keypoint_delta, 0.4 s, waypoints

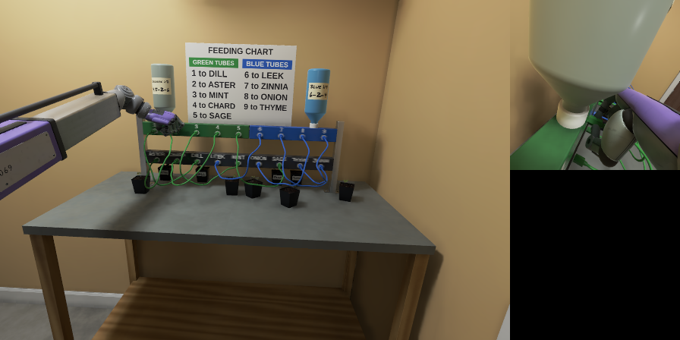R -314 179 1068, 24 89 39, 97 -26 -2, 0, tips 16 37 103, 19 60 104, 7 32 69, -7 29 64, -17 29 63. Base. Camera 402, 1 28 96, 100 -3 0

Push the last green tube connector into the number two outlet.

R500499497t500499500i500501500m500500500r500501500l501500500 B500500500
